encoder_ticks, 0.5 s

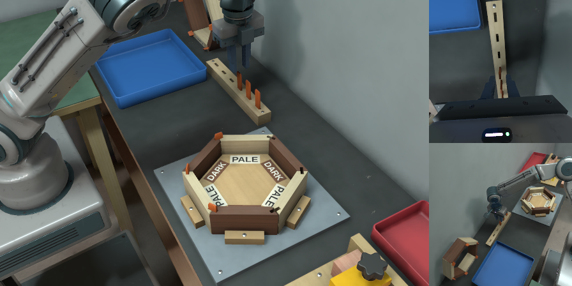R joints -139 -45 -115 95 -43 69 128, 588 8 90, 0 0 -100, 100 -7 0, 24. Torso joints 398. Camera 117 -742 654, 34 65 -68, 86 -51 -7
467,1534,738,3124,1554,2833,3504,24,398

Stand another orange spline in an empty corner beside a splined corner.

465,1527,731,3133,1547,2819,3509,24,398
